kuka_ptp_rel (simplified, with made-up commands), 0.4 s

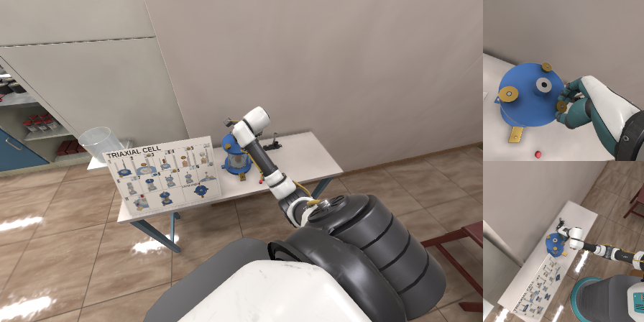R joints 17 24 107 2 -94 38, 483 -404 192, 0 1 -100, 78 -62 0, 21, tips 14 28 124, 24 63 125, 6 64 125, -9 40 58, -21 41 52. Torso joints 416. Base. Head -35 50. Camera 56 -49 714, 52 -37 -77, -58 -81 0

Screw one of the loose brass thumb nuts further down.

PTP_REL {A1 4.57, A2 -5.54, A3 -6.57, A4 -12.70, A5 -5.46, A6 11.60}
GRIP(26.7)
SET_thumb({thumb_x -1.4, thumb_y -10.8, thumb_z 1.9})
SET_index({index_x -0.2, index_y 5.8, index_z 0.7})
SET_middle({middle_x 0.2, middle_y 6.4, middle_z 1.0})
SET_ring({ring_x 0.1, ring_y 0.9, ring_z -0.3})
SET_little({little_x -0.3, little_y -1.1, little_z 0.7})
